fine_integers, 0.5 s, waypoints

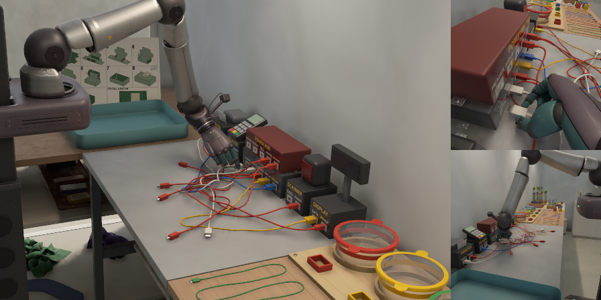R 616 25 32, 50 -4 -87, -8 -100 0, 6, tips 16 32 124, 16 60 125, 7 45 63, -10 42 57, -22 42 52. Base. Camera -230 -1652 799, 41 84 -36, 91 -42 4
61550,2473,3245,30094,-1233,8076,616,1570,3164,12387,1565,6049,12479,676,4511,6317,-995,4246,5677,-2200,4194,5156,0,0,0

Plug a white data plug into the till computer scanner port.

62991,2353,3283,29990,-934,8613,0,1619,3717,12294,1647,5370,12312,622,4515,6312,-1005,4245,5671,-2135,4148,5102,0,3,0
